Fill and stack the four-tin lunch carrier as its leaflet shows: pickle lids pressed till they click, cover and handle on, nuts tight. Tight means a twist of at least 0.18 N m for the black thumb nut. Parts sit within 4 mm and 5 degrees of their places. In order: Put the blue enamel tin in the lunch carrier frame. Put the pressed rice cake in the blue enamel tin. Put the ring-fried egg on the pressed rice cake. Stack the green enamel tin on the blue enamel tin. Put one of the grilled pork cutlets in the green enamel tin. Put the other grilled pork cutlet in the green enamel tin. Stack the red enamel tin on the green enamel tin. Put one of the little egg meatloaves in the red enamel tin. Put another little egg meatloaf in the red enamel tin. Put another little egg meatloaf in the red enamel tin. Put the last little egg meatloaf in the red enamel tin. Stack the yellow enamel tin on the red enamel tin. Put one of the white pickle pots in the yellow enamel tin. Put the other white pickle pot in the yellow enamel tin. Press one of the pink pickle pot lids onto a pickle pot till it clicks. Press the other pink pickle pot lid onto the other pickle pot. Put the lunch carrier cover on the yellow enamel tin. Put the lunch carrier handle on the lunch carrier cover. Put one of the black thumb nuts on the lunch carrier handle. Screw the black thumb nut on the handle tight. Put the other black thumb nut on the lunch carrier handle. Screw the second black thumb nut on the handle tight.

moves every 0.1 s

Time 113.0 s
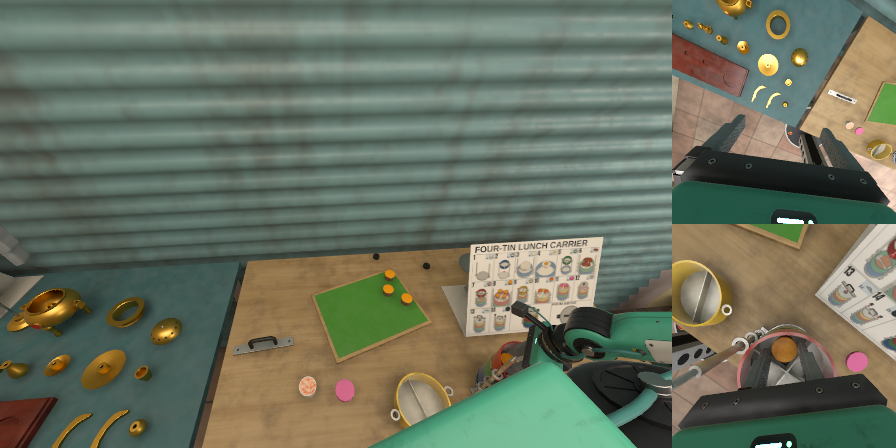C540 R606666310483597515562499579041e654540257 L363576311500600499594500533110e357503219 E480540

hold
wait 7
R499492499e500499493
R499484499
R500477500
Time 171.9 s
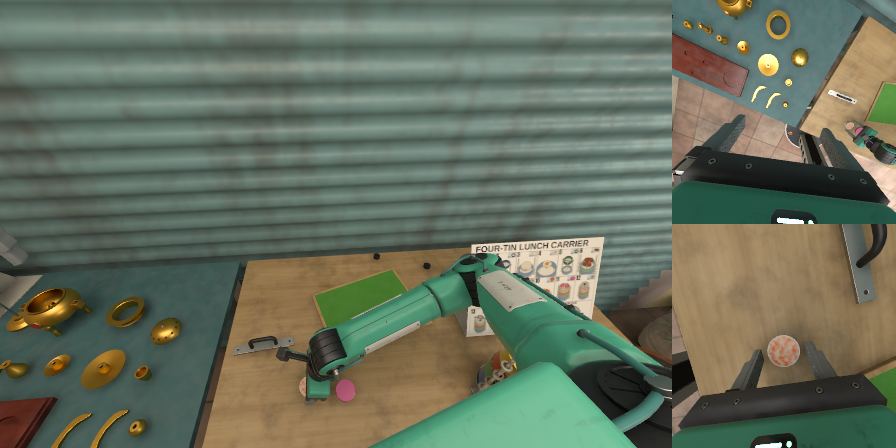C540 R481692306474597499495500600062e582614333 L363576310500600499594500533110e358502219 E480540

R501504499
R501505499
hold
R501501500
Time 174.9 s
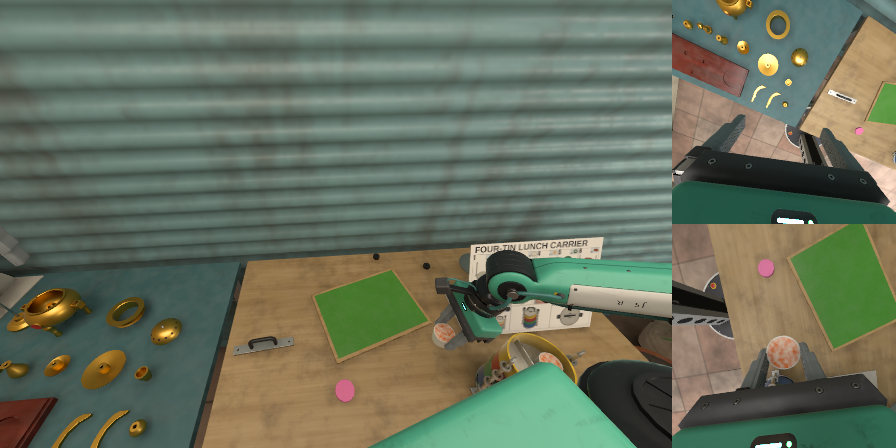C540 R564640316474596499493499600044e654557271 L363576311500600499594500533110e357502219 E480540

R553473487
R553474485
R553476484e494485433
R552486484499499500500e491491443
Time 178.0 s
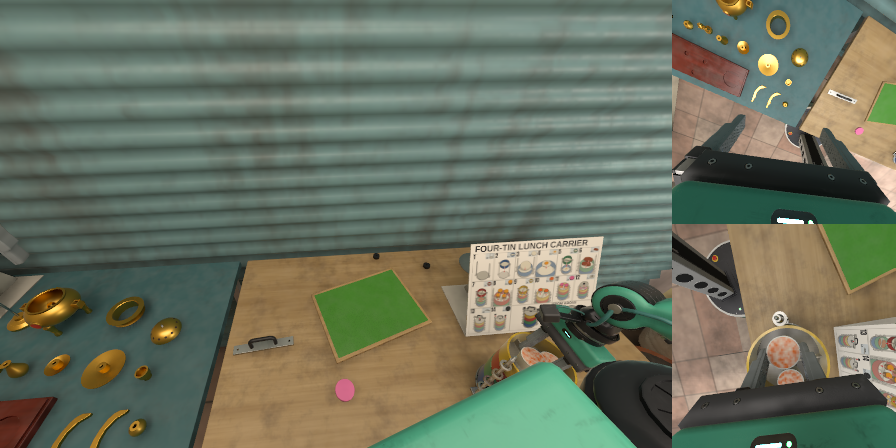C540 R606647304474597498492500600044e653547231 L363575311500600499594500533110e357502220 E480540

R500521499
R501519499
R500514499
R500508499e501506506
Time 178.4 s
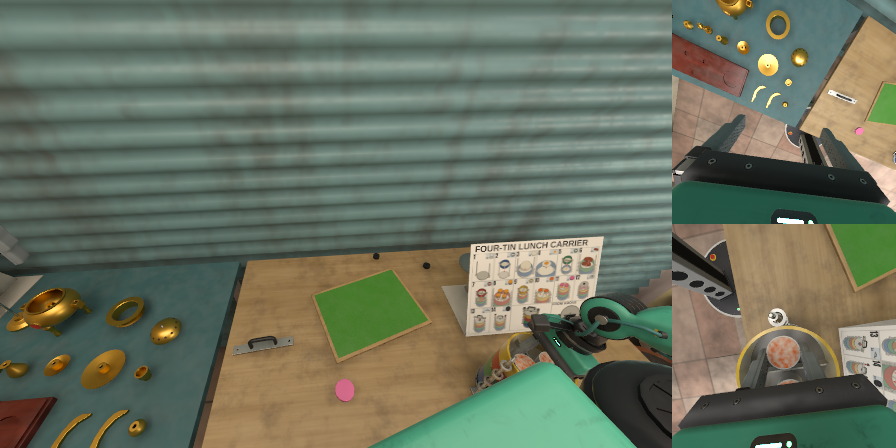C540 R606655304473596498492500600044e654548236 L363575311500600499594500533110e357502219 E480540

R500503499
R500501499500500500510
R500501498500500500507
R500500499
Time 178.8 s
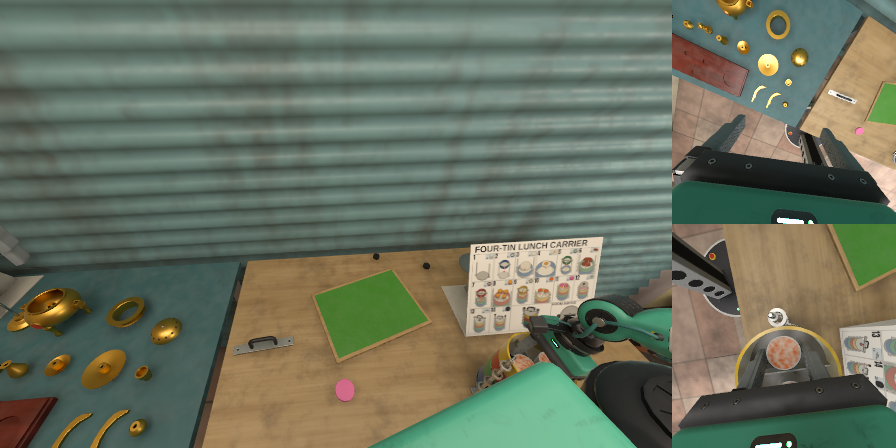C540 R606656304473596498492500600051e654550236 L363576311500600499594500533110e357502220 E480540

hold
hold
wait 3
R500492499
R500484499
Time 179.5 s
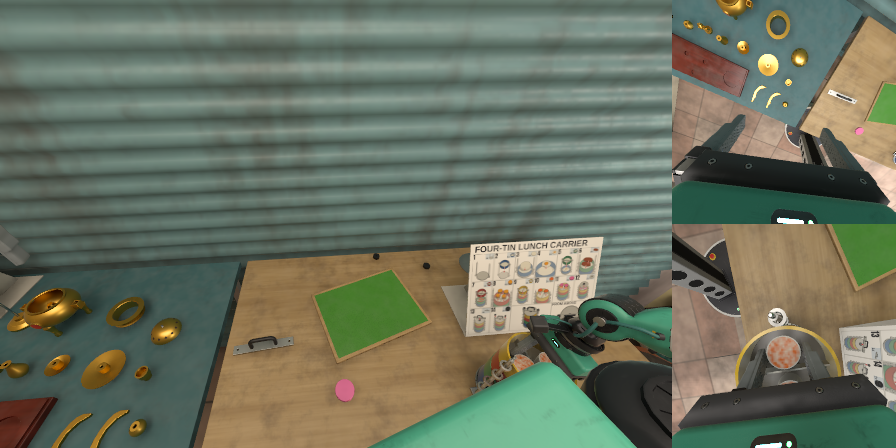C540 R606655304473596498492500600051e654549235 L363576311500600499594500533110e357502219 E480540

R500476499
R501471500e496496487
R505473510500500498500e499500495
R512479523500501496500e502504510
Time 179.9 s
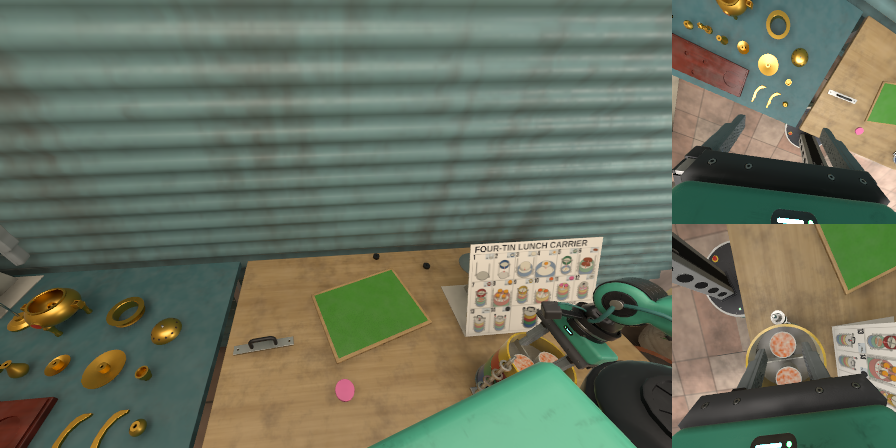C540 R607643306475597498492500600051e653548231 L363576311500600499594500533110e358503220 E480540

R520489537500501495500e505506527
R528497547500501493517e507508536
R538501545500501492500e505507534
R546502536501501491500e502504525
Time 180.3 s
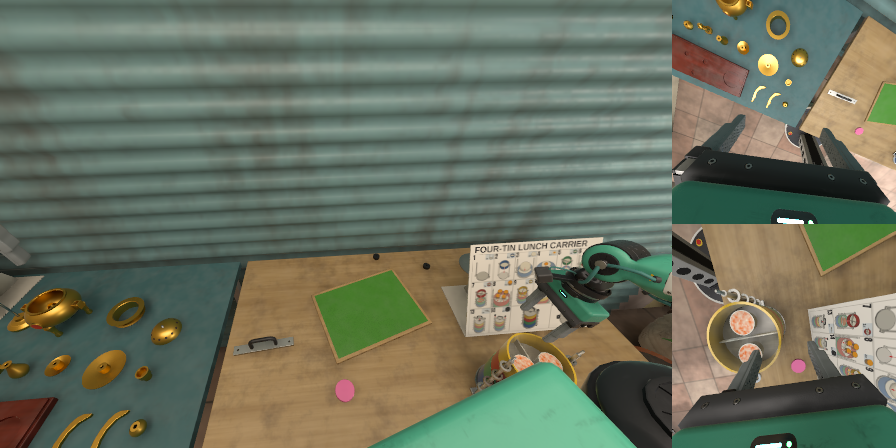C540 R619641324484599498494501600068e655551243 L363576311500600499594500533110e357502219 E480540

R551503518502501491500e500501510
R553505505501501492500e500498501
R547518497501501494500e500499503
R537534496501500495500e501504508
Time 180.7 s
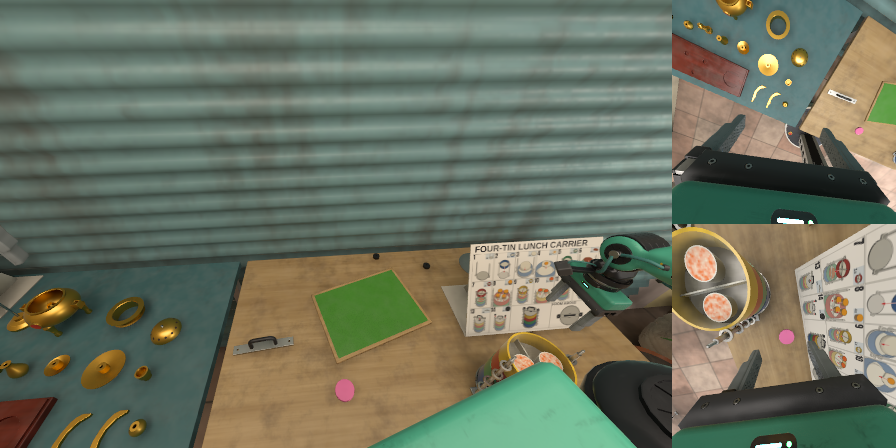C540 R641645330495600499495501600068e655550246 L363575311500600499594500533110e357502219 E480540

R527548497501500496500
R518555497501500497500
R512559497
R507557497500500498500e498513538
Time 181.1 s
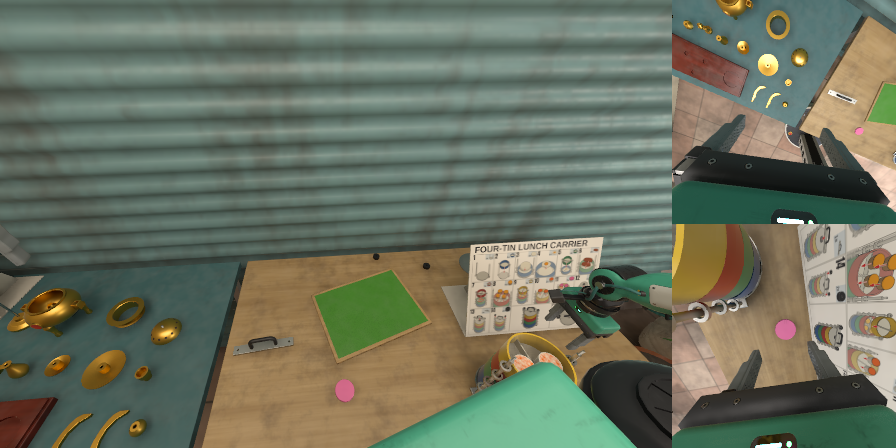C540 R650669329499600500495500600068e656554257 L363576311500600499594500533110e357503219 E480540

R504554497e497516538
R502547498
R501532499
R501521497
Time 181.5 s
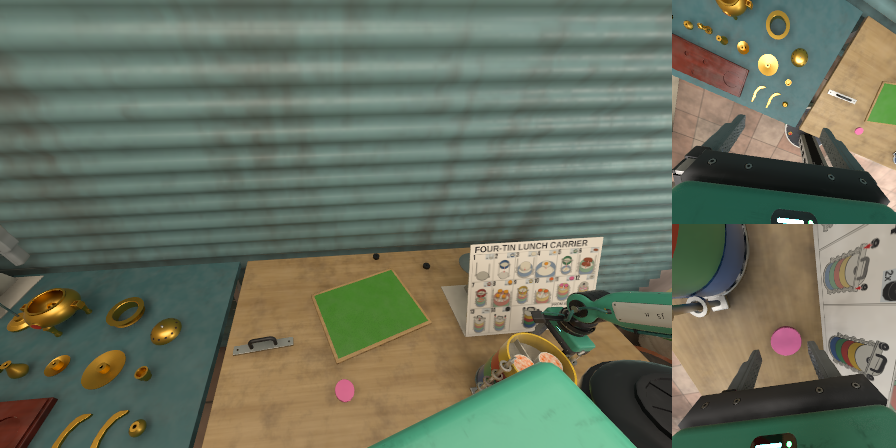C540 R651690328500600499495501600068e654560273 L363576311500600499594500533110e357502219 E480540

R500508498e497502511
Re498500505
hold
hold
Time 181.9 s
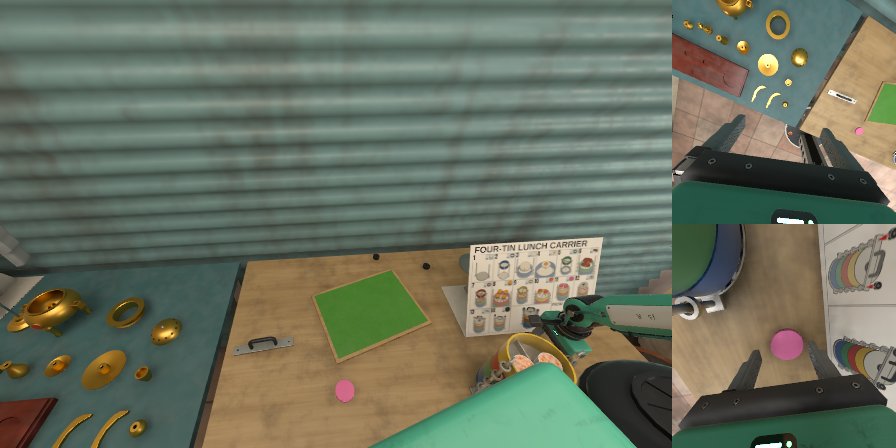C540 R652693328500600499495501600068e653560276 L363576311500600499594500533110e357503219 E480540

hold
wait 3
R499498499
hold
R499499499
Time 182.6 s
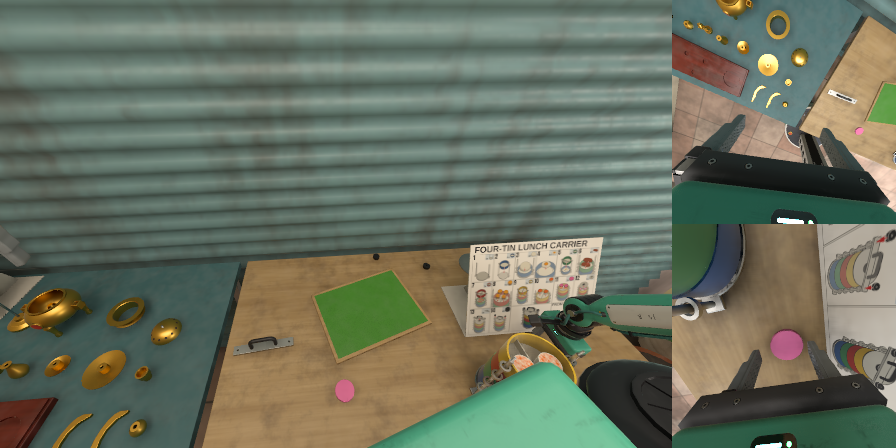C540 R651693328500600499495501600068e653560276 L363576311500600499594500533110e357503219 E480540

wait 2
R500500499
R500502500
R500504501501500500500
R500504502
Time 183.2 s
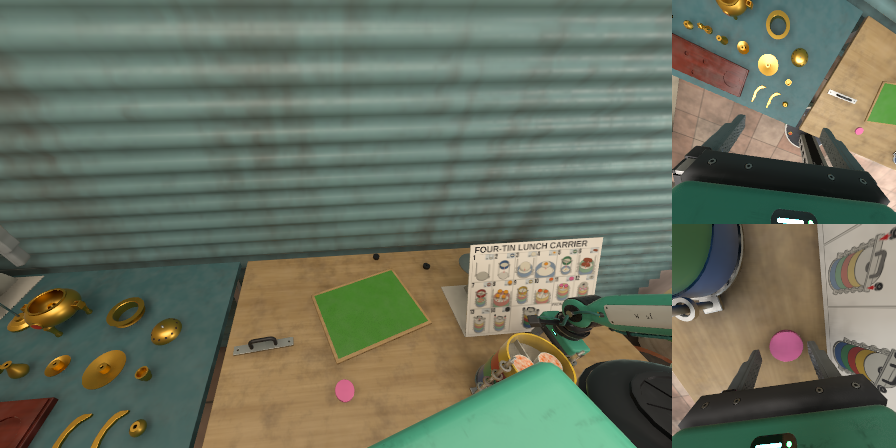C540 R651694329500600500495500600068e653561277 L363576311500600499594500533110e357503219 E480540

R500504502
R499504500
R499504499
R500504499
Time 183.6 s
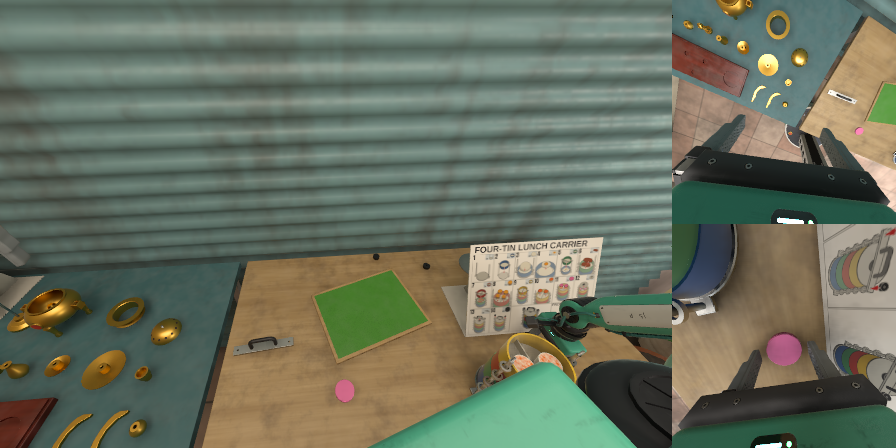C540 R651696329500600500495500600068e652562279 L363576311500600499594500533110e357503219 E480540

R500504499
R500504499
hold
hold
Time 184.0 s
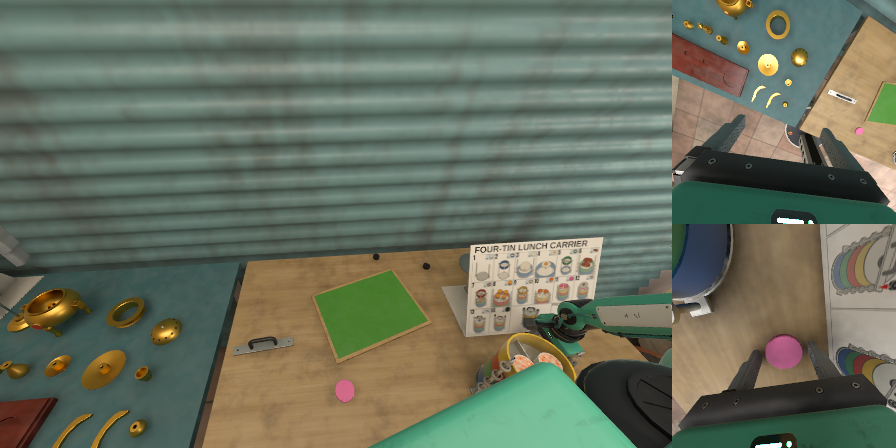C540 R652698329500600500495500600068e652563281 L363576311500600499594500533110e357503219 E480540

hold
R499499499500500500469
hold
hold
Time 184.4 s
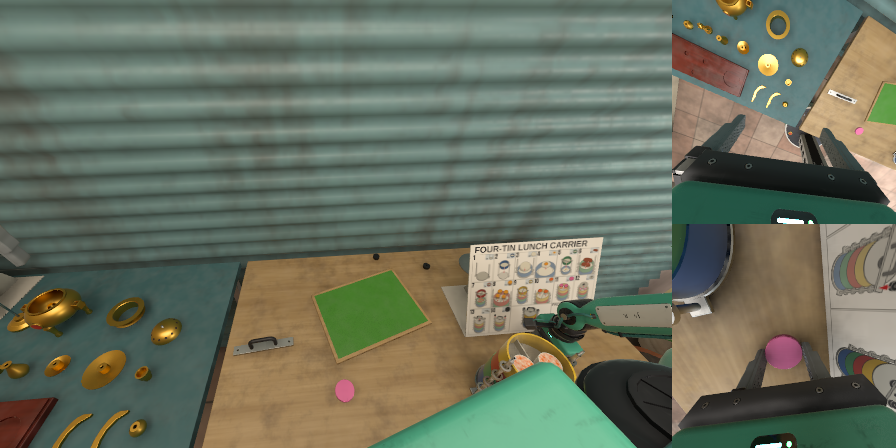C540 R651698329500600500495500600051e652563282 L363576311500600499594500533110e357503219 E480540

hold
R500497499
R500492499
R499484499
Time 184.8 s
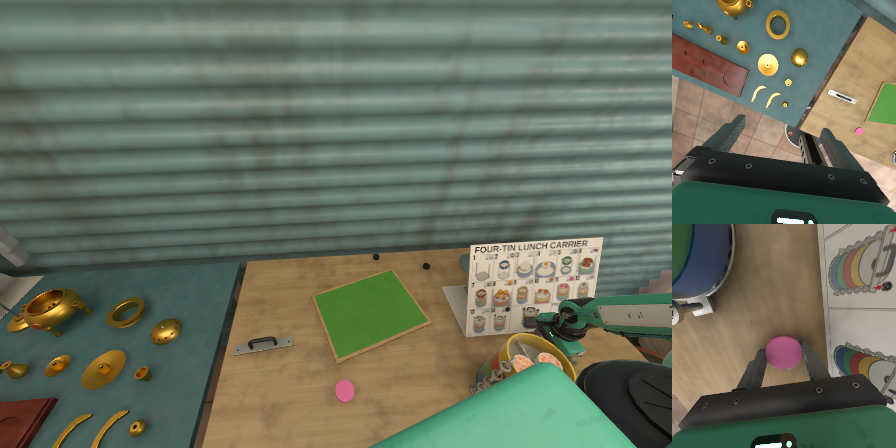C540 R651696329500600500495500600051e652562280 L363576311500600499594500533110e357503219 E480540

R500472498
R499461499e506484471
R498452499
R497447498
